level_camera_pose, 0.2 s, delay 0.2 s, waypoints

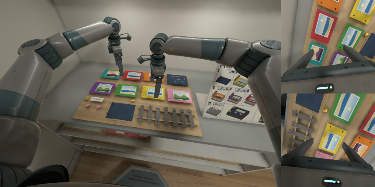R 83 441 457, 1 100 -1, -9 1 100, 128. L -147 414 621, 0 100 -1, 34 -1 -94, 128. Base. Head 9 47. Camera 527, 0 73 68, 100 0 0
R521610364501600499491501600128 L463603405500600499534499406128 B500500500 E500500

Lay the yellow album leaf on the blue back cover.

R506616372501600500515499599128 L428616422500600500492500400128 E498500
